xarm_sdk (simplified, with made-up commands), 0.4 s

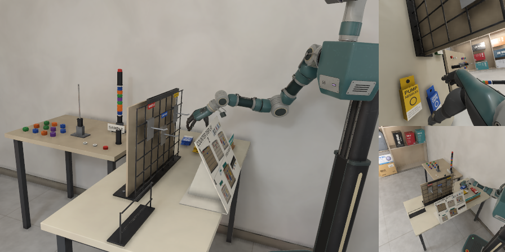R 548 -431 138, 0 -44 -90, 99 12 -6, 94, tips 15 -8 124, 21 102 126, 4 101 125, -12 102 121, -28 101 104. Base. Camera 838 1109 623, -15 -95 -29, -99 13 7
arm.set_servo_cartesian([547.6, -430.6, 137.8, -176.2, 26.0, 98.9])
arm.set_gripper_position(837)
arm.move_thumb(15.0, -7.9, 124.3)
arm.move_index(21.2, 101.7, 125.6)
arm.move_middle(4.1, 101.4, 125.5)
arm.move_ring(-12.2, 102.1, 121.4)
arm.move_little(-28.2, 100.8, 104.3)
base.move(0.0, 0.0, 0.0)

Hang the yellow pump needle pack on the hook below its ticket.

arm.set_servo_cartesian([540.4, -437.0, 94.3, -178.6, 29.5, 72.3])
arm.set_gripper_position(835)
arm.move_thumb(15.1, -7.6, 124.7)
arm.move_index(21.3, 101.7, 125.7)
arm.move_middle(4.1, 101.5, 125.5)
arm.move_ring(-13.0, 101.7, 121.4)
arm.move_little(-28.2, 101.9, 104.1)
base.move(0.0, -0.1, 0.0)
